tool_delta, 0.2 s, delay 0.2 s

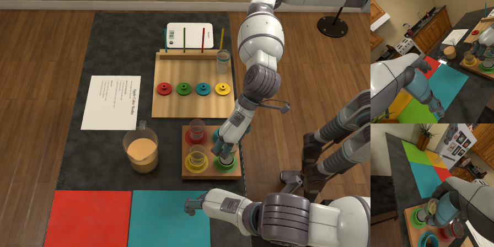R 155 967 528, -2 100 1, -71 0 -71, 47, tips 22 23 154, 30 91 155, 6 91 154. L 94 829 252, 1 100 1, 90 0 -43, 119, tips 21 14 152, 30 -130 154, 6 -130 154. Base. Camera 1125, 1 84 54, 100 -1 0

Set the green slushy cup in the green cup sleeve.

R500500539500500500485t500509499i500493499m500498500 L500500500 B500500500
